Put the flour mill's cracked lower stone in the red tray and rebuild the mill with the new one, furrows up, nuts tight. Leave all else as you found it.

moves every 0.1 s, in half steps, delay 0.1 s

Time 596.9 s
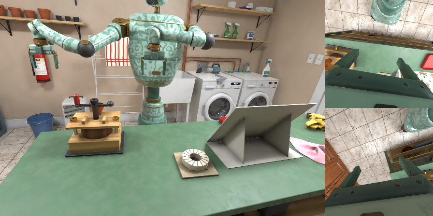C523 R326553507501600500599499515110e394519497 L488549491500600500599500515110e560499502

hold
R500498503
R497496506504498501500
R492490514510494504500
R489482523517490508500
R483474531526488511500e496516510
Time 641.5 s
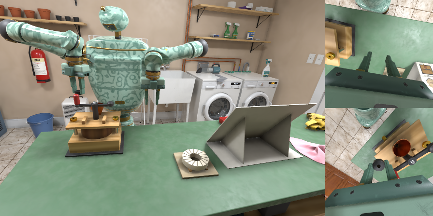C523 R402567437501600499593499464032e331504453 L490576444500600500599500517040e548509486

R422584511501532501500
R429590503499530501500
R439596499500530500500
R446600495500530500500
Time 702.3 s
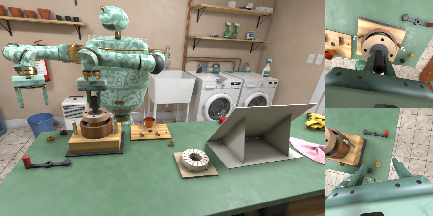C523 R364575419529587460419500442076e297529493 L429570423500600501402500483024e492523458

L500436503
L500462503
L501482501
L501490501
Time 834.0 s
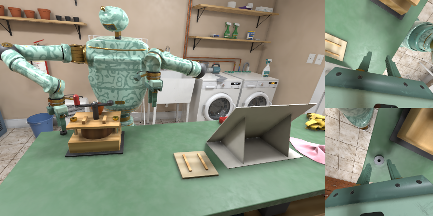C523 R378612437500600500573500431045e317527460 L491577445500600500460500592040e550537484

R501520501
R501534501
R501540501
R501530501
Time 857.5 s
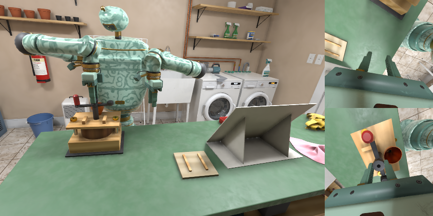C523 R429567422500600500490500600031e359513439 L491577445500600500460500592040e550537484

R499498501501456501500
R501498501501412501500
R501498501500390500500
R499500501500388500500
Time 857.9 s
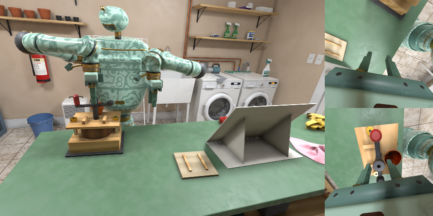C523 R429567422500600500459500591046e359512440 L491577445500600500460500592040e550537484

R497498500500388500500
R499500501500386500500
R500498500500386500500
R499498501501386501500
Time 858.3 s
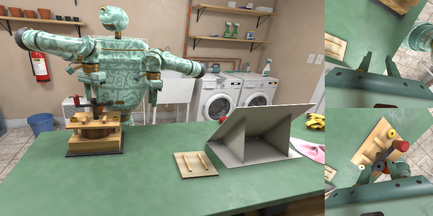C523 R429567422500600500405500532046e359509441 L491577445500600500460500592040e550537484

R500498500500388500500
R500500500501388499500
R499500501501386499500
R499500501500386500500
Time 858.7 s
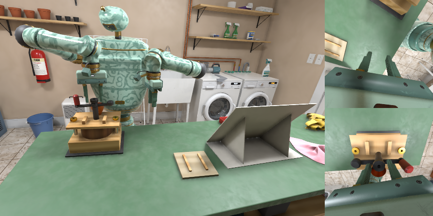C523 R429567422500600500418500443046e360506441 L491577445500600500460500592040e550537484

R499498501500386500500
R501498501500388500500
R500498500501388501500
R499500501501386501500
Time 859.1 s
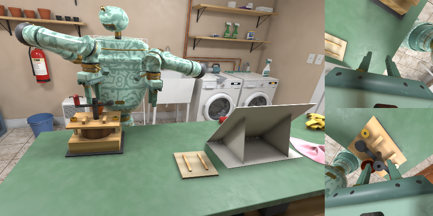C523 R429567422500600500477500403046e360504442 L491577445500600500460500592040e550537484

R499498501501388499500
R499498501501388499500
R500500500500388500500
R501500501500386500500
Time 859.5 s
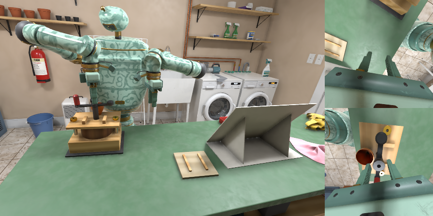C523 R429567422500600500556500417046e360502442 L491577445500600500460500592040e550537484

R501498501500386500500
R499498501501394501460
R499500501501434501460
R499502501500482500460
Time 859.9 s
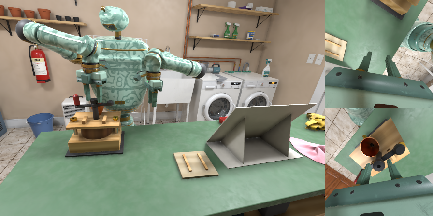C523 R429567422500600500599500484041e361501443 L491577445500600500460500592040e550537484

R499502501500542500500
R499502501500588500500
R499502501500610500500
R499502501500616500500
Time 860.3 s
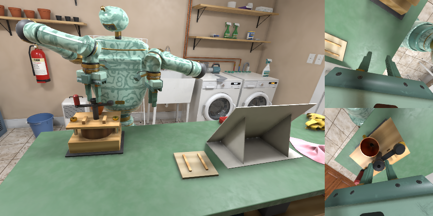C523 R429567422500600500593500465033e361501443 L491577445500600500460500592040e550537484

R499502501500616500500
R499502501499616501500
R499502501499616501500
R499502501497616500500
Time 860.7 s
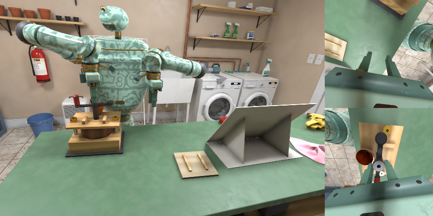C523 R429567422500600501537501407033e360503442 L491577445500600500460500592040e550537484

R500502500497616500500
R500502500497616500500
R500502500499616501500
R500502500499616501500
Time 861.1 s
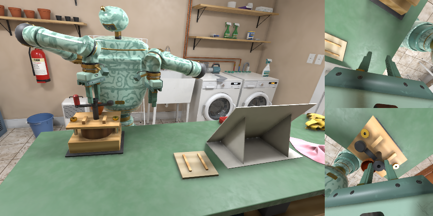C523 R429567422500600501456501410033e360505442 L491577445500600500460500592040e550537484

R500502500499616501500
R500502500499616501500
R500502500497616503500
R500502500497614503500
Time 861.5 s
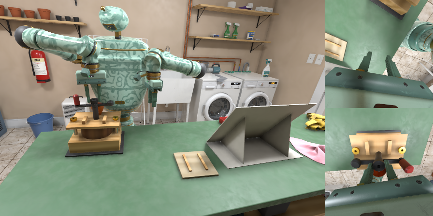C523 R429567422501600501402501482033e359508441 L491577445500600500460500592040e550537484

R500502500499616501500
R500502500499616501500e501504499
R501502501499616501500
R501502501499616501500
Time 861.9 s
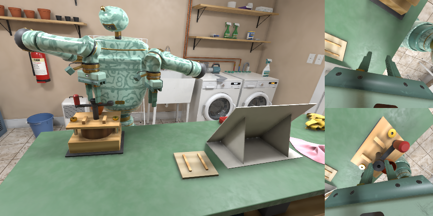C523 R429567422501600500414500552033e359509440 L491577445500600500460500592040e550537484

R501502501500616500500
R501502501500608500500
R501502501500568500500
R501502501500528500500
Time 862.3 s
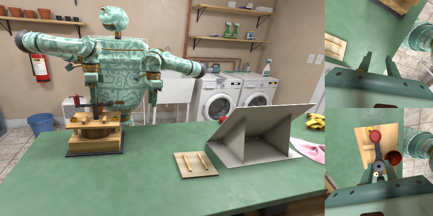C523 R429567422500600500485500599032e359512440 L491577445500600500460500592040e550537484

hold
hold
R501500501500500500514
R501498501500494500500
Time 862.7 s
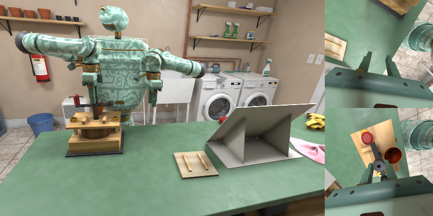C523 R429567422500600500490500600033e359512440 L491577445500600500460500592040e550537484

R501498501500458500500
R499498501500420500500
R499500501500400500500
R497498500500396500500
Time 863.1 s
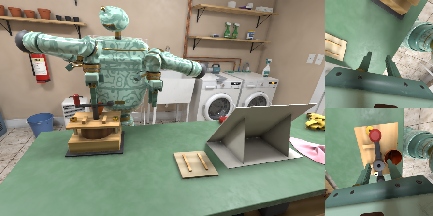C523 R429567422500600500453500588047e359510440 L491577445500600500460500592040e550537484

R499500501501394499500
R500498500501394499500
R500498500500396500500
R500498500500396500500
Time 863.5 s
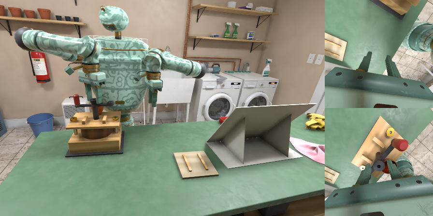C523 R429567422500600500405500531047e359508441 L491577445500600500460500592040e550537484

R499500501500394500500
R499500501500396500500
R499498501500396500500
R499498501501396501500
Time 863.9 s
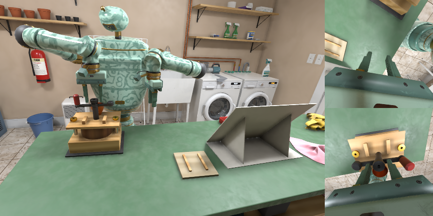C523 R429567422500600500410500456047e360505441 L491577445500600500460500592040e550537484

R500498500500396500500
R500500500501396499500
R499500501501394499500
R499498501500394500500
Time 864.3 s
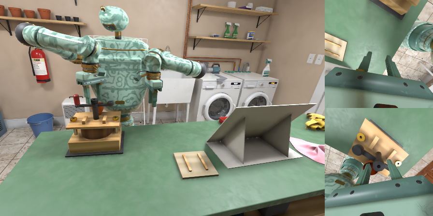C523 R429567422500600500457500410047e360504442 L491577445500600500460500592040e550537484

R501498501500396500500
R501498501501396501500
R500500500501396501500
R499500501500394500500
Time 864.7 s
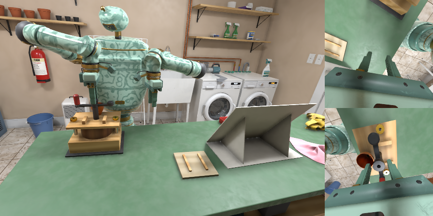C523 R429567422500600500531500405047e360502442 L491577445500600500460500592040e550537484

R499500501501394499500
R499498501501402499460
R500500500500438500460
R500502500500484500462
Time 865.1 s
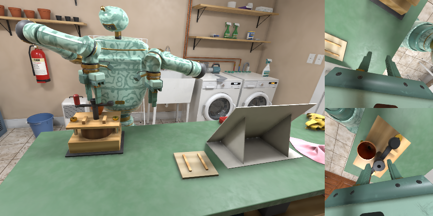C523 R429567422501600500591500458031e360501443 L491577445500600500460500592040e550537484

R499502501499540501500
R499502501499584501500
R499502501500604500500
R499502501500608500500
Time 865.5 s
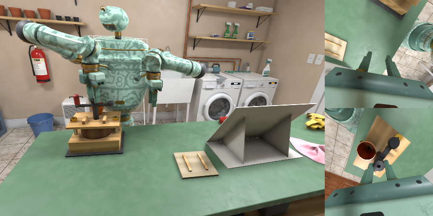C523 R429567422500600500577500437031e360502443 L491577445500600500460500592040e550537484

R500502500500610500500
R500502500499610501500
R500502500499610501500
R500502500499608501500
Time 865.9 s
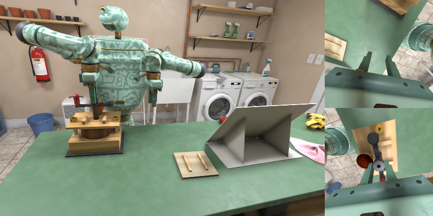C523 R429567422500600500511500401031e360503442 L491577445500600500460500592040e550537484

R500502500499608501500
R500502500499610501500
R500502500499608501500
R500502500499610501500
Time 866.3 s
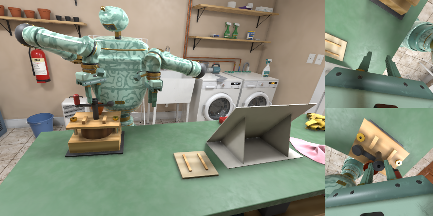C523 R429567422501600501431501428031e359506441 L491577445500600500460500592040e550537484

R500502500499610501500
R500502500499608501500
R500502500499608501500
R500502500499610501500
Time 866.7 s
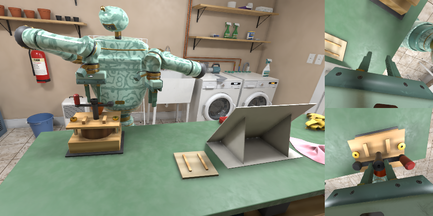C523 R429567422501600501401501488031e359508441 L491577445500600500460500592040e550537484

R500502500499610501500
R500502500499610501500
R500502500499612501500
R500502500499606501500
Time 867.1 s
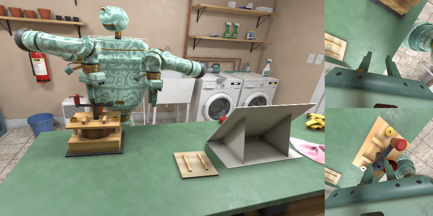C523 R429567422501600500420501560031e359510440 L491577445500600500460500592040e550537484

R500502500500572500500
R500502500500534500500
hold
hold
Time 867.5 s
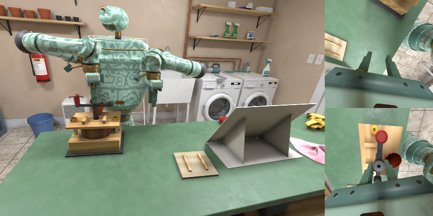C523 R429568422500600500456500590032e359512440 L491577445500600500460500592040e550537484

R500502500500508500514
hold
hold
hold
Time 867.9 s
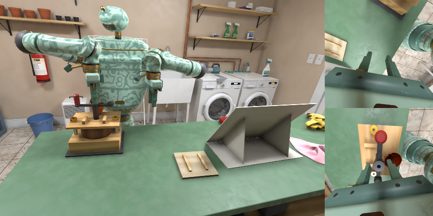C523 R429568422500600500458500591046e359512440 L491577445500600500460500592040e550537484

hold
R500492503
R499486501
R499474501
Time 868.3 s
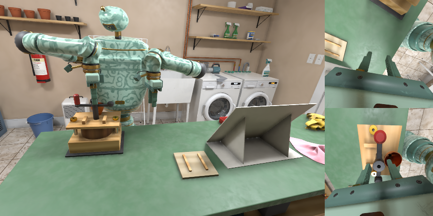C523 R429567422500600500459500591046e359512440 L491577445500600500460500592040e550537484

R496462501
R476450502
R448446502
R418456501
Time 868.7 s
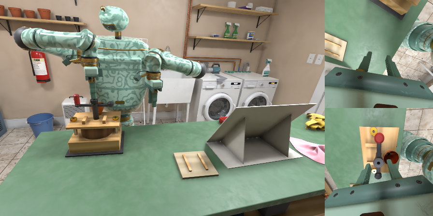C523 R427560422500600500459500591046e357508441 L491577445500600500460500592040e550537484

R398468501
R388482502
R385490502
R387496501501500501500
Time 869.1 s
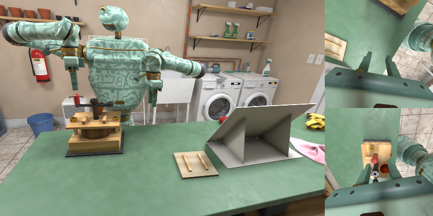C523 R405553422501600499459501591046e335505451 L491577445500600500460500592040e550537484

R385498500
R384502501
R385506502
R394514502e437518559
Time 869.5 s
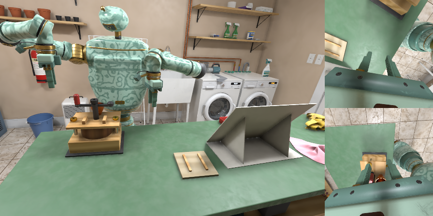C523 R384552422501600500459501591046e322507460 L491577445500600500460500592040e550537484

R404520501e448518553
R434522499501500501500
R462520502
R484514502
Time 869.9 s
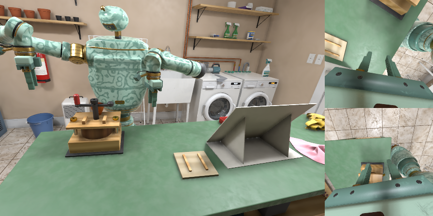C523 R364557423501600500459500591046e310512471 L490577445500600500460500592040e550537484

hold
hold
hold
hold
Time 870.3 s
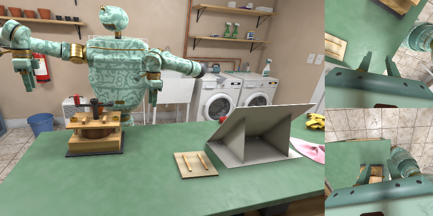C523 R363558423500600500459500591046e310512471 L491577445500600500460500592040e550537484

hold
hold
hold
hold
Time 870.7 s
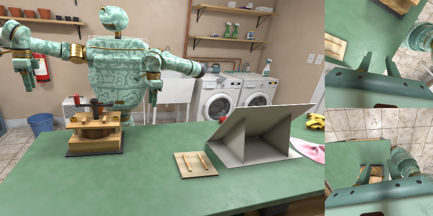C523 R363558423500600500459500591046e310512471 L491577445500600500460500592040e550537484

hold
hold
hold
hold
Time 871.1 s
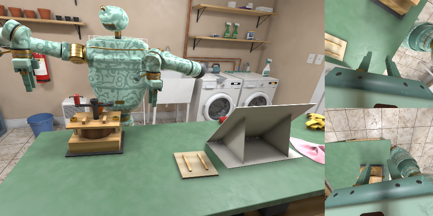C523 R363558423500600500459500591046e310512471 L491577445500600500460500592040e550537484

done
